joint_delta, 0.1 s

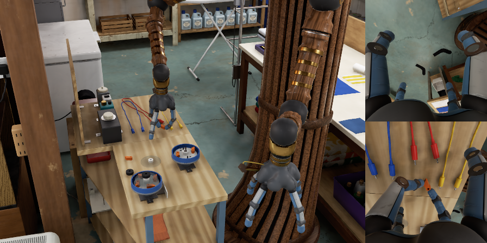R joints 67 73 -136 111 51 -58 -57, 453 -327 35, 0 0 -100, -51 86 0, 21, tips 0 -20 179, 122 0 174, 0 20 179, -123 0 174. L joints 17 21 18 95 -7 -116 53, 586 541 179, 0 0 -100, 0 -100 0, 195, tips 0 110 179, 110 0 179, 0 -110 179, -110 0 179. Torso joints 596. Base. Camera 1429 1243 1089, -50 -72 -49, -82 58 -1

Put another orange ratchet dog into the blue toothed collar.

R502479540524500443608485t500505498i500500500m500492496r500500500 B500500500
